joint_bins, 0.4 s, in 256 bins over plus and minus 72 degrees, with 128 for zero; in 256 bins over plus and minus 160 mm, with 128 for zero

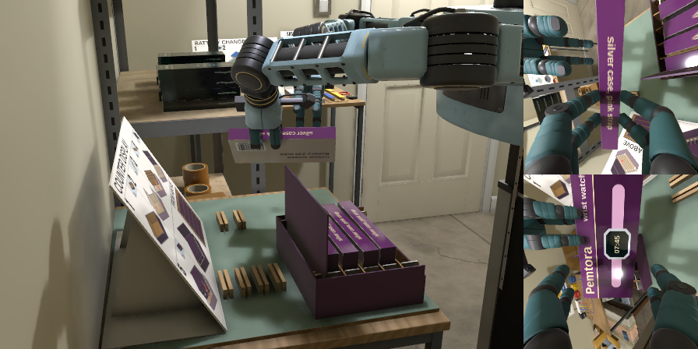R joints 91 81 -90 135 -75 47 -21, 406 -129 254, 26 66 -70, -25 -66 -71, 109, tips 19 -63 132, 19 62 131, -19 62 132, -19 -62 132. L joints 99 15 -103 68 -35 64 108, 502 -81 253, -25 -66 -71, 22 67 -71, 20, tips 19 17 130, 19 -19 131, -19 -19 131, -19 17 131. Torso joints 737. Base. Camera 750 890 525, -22 -92 -34, -97 24 -2

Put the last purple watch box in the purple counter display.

128 129 129 128 129 129 127 255 128 128 128 128 128 128 128 128 128 128 128 128 140 156 123 172 121 117 134 13 128 128 128 128 128 128 128 128 128 128 128 128 128 128 128 128
